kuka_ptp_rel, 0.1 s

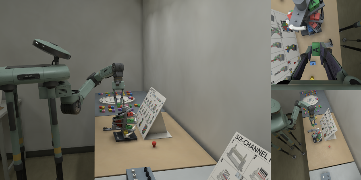R joints -52 110 57 118 48 96 34, 537 -131 1056, -8 -21 -97, -93 38 -1, 23. Torso joints 614. Base. Camera 38 -1697 1478, 36 91 -20, 93 -38 -2

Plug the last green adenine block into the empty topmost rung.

PTP_REL {A1 2.00, A2 0.93, A3 -2.39, A4 -0.14, A5 -1.74, A6 0.19, A7 -2.72}
GRIP(0.5)
SET_torso({t1 -1.0})
